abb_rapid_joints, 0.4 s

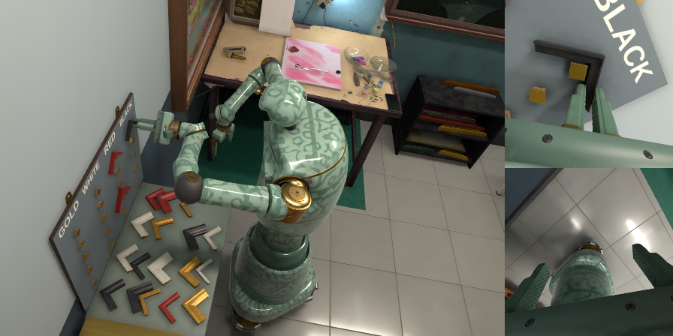R joints 29 83 -59 126 79 -74 103, 301 -378 -8, 0 1 -100, -56 -83 0, 110. L joints 110 8 -101 103 40 -104 -1, 608 -58 393, 99 -13 -1, -9 -71 70, 10. Torso joints 280. Base. Camera 322 1000 1389, -9 -67 -74, -99 0 12
T_ROB_R: MoveAbsJ [28.6,83.3,-59.1,126.1,79.2,-74.0,102.8], vmax, fine, tool0;
T_ROB_R: g_MoveTo 110.0;
T_ROB_L: MoveAbsJ [109.8,7.6,-100.6,103.1,40.1,-104.2,-1.4], vmax, fine, tool0;
T_ROB_L: g_MoveTo 10.3;
Set_torso [279.6];
Set_base [0.0,0.0,0.0];

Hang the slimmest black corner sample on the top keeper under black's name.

T_ROB_R: MoveAbsJ [28.7,83.1,-59.0,125.9,79.4,-74.1,102.7], vmax, fine, tool0;
T_ROB_L: MoveAbsJ [109.1,7.2,-101.6,101.1,38.3,-101.9,-1.8], vmax, fine, tool0;
T_ROB_L: g_MoveTo 0.0;
Set_base [0.1,0.1,0.0];
